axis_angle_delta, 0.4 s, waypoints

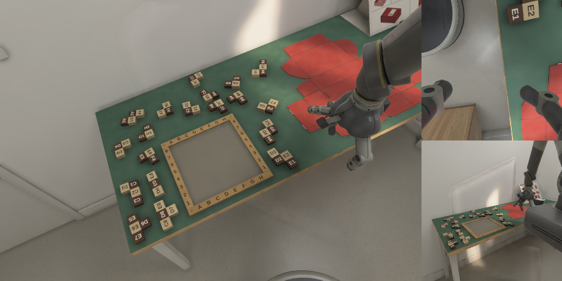R 499 -167 141, 1 0 -100, 100 -3 1, 87, tips 0 -63 176, 30 124 157, 0 47 177, -30 124 157. Base. Camera 199 199 775, 56 -4 -83, -25 -96 -12

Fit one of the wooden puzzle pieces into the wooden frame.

position: 4.5 6.7 -3.8; rotation: -0.01 -0.02 -1.00 35.8; gripper: 6.2; thumb: 0.0 1.5 -0.1; index: 0.0 0.0 0.0; middle: 0.0 -1.2 -1.7; ring: 0.0 0.0 0.0
